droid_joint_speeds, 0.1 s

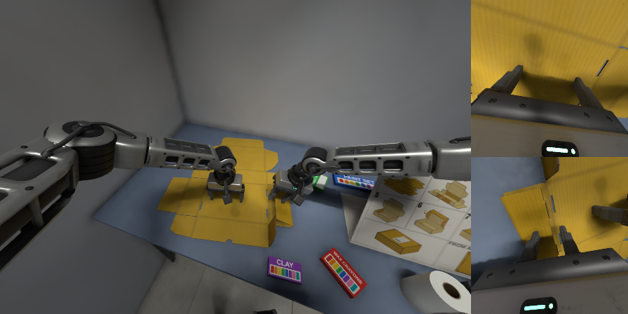R joints 81 51 -114 105 -96 46 -116, 407 -177 43, 6 30 -95, 18 93 30, 40. L joints 80 7 -116 76 -94 61 -117, 438 6 15, 0 0 -100, 16 99 0, 100. Torso joints 467. Base. Head -4 45. Camera 120 -5 543, 71 -5 -70, -7 -100 0

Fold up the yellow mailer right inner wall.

[0.58, 0.06, -0.23, 0.26, 0.12, 0.52, 0.18, 0.46, -0.02, -0.01, -0.01, -0.03, 0.00, -0.01, -0.01, 0.09, 0.009, 0.000, 0.000, 0.00, 0.00, 0.00]
